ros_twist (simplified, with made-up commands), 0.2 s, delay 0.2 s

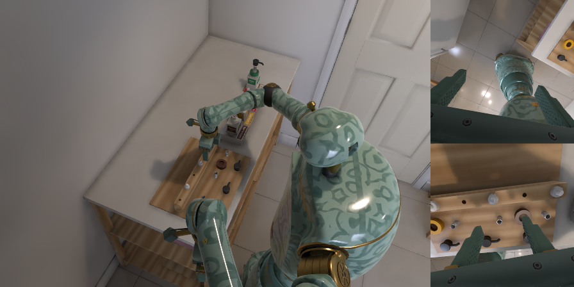R 428 -314 152, 0 0 -100, -14 -99 0, 62. L 350 218 408, 0 0 -100, 0 -100 0, 110. Base. Camera 300 563 1292, 7 -63 -77, -99 -15 3

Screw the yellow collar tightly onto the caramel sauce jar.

right_twist: {linear: {x: 0.010, y: 0.244, z: -0.022}, angular: {x: 0.01, y: 0.03, z: 0.69}}
right_gripper: {position: 0.062}
left_twist: {linear: {x: 0.000, y: 0.000, z: 0.000}, angular: {x: 0.00, y: 0.00, z: 0.00}}
left_gripper: {position: 0.110}
cmd_vel: {linear: {x: 0.000, y: 0.000}, angular: {z: 0.00}}
